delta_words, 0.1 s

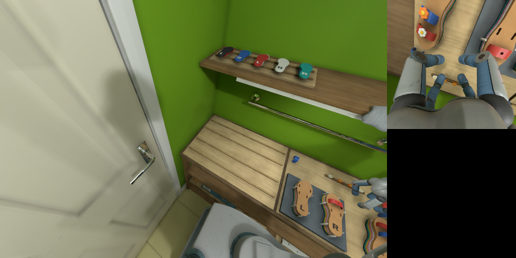R 755 630 120, 13 99 -9, -45 14 88, 51, tips 0 -35 157, 35 0 158, 0 35 158, -35 0 157. Base. Camera 1495, 0 77 64, 100 0 0

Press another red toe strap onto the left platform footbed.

R right 34 down 7 away 3 cw 9 tipright 3 open 1t500500500i500500500m500500500r500500500 B500500500
